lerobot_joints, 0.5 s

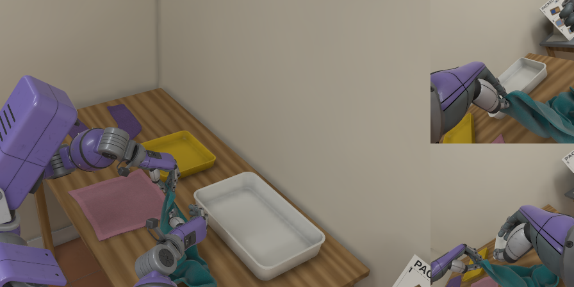R joints 81 71 -50 136 35 -35 130, 503 -96 1130, 30 92 -26, 95 -31 0, 28, tips 15 26 124, 21 68 125, 4 68 125, -12 69 122. L joints 91 32 -45 118 41 -93 44, 554 71 1065, 22 -6 -97, -94 26 -22, 1, tips 15 -37 125, 20 -53 126, 2 -53 126, -12 -48 122. Torso joints 409. Base. Camera -16 -947 2022, 48 67 -57, 83 -55 5
{"right_j1.pos": 80.6, "right_j2.pos": 70.6, "right_j3.pos": -49.8, "right_j4.pos": 136.0, "right_j5.pos": 35.5, "right_j6.pos": -35.3, "right_j7.pos": 130.5, "right_grip.pos": 29, "right_thumb_x.pos": 15.1, "right_thumb_y.pos": 25.5, "right_thumb_z.pos": 124.0, "right_index_x.pos": 20.9, "right_index_y.pos": 67.8, "right_index_z.pos": 125.0, "right_middle_x.pos": 4.1, "right_middle_y.pos": 68.3, "right_middle_z.pos": 124.8, "right_ring_x.pos": -12.4, "right_ring_y.pos": 69.1, "right_ring_z.pos": 121.7, "left_j1.pos": 91.2, "left_j2.pos": 32.3, "left_j3.pos": -45.1, "left_j4.pos": 117.9, "left_j5.pos": 40.7, "left_j6.pos": -92.9, "left_j7.pos": 43.9, "left_grip.pos": 1, "left_thumb_x.pos": 14.7, "left_thumb_y.pos": -36.6, "left_thumb_z.pos": 124.6, "left_index_x.pos": 20.4, "left_index_y.pos": -52.9, "left_index_z.pos": 125.8, "left_middle_x.pos": 1.6, "left_middle_y.pos": -52.7, "left_middle_z.pos": 126.1, "left_ring_x.pos": -12.4, "left_ring_y.pos": -47.5, "left_ring_z.pos": 122.0, "t1.pos": 409.3, "forward.pos": 0.0, "left.pos": 0.0, "turn_left.pos": 0.0}

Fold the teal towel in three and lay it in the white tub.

{"right_j1.pos": 80.6, "right_j2.pos": 70.6, "right_j3.pos": -49.8, "right_j4.pos": 136.1, "right_j5.pos": 35.5, "right_j6.pos": -35.3, "right_j7.pos": 130.5, "right_grip.pos": 29, "right_thumb_x.pos": 15.2, "right_thumb_y.pos": 25.2, "right_thumb_z.pos": 124.0, "right_index_x.pos": 20.9, "right_index_y.pos": 68.0, "right_index_z.pos": 125.1, "right_middle_x.pos": 4.1, "right_middle_y.pos": 67.6, "right_middle_z.pos": 124.9, "right_ring_x.pos": -12.4, "right_ring_y.pos": 69.4, "right_ring_z.pos": 121.7, "left_j1.pos": 101.9, "left_j2.pos": 30.3, "left_j3.pos": -40.3, "left_j4.pos": 115.2, "left_j5.pos": 41.0, "left_j6.pos": -92.6, "left_j7.pos": 41.7, "left_grip.pos": 0, "left_thumb_x.pos": 20.5, "left_thumb_y.pos": -76.4, "left_thumb_z.pos": 103.3, "left_index_x.pos": 19.2, "left_index_y.pos": -29.2, "left_index_z.pos": 113.8, "left_middle_x.pos": 4.8, "left_middle_y.pos": -40.0, "left_middle_z.pos": 119.1, "left_ring_x.pos": -12.4, "left_ring_y.pos": -47.2, "left_ring_z.pos": 121.9, "t1.pos": 409.3, "forward.pos": 0.0, "left.pos": 0.0, "turn_left.pos": 0.0}
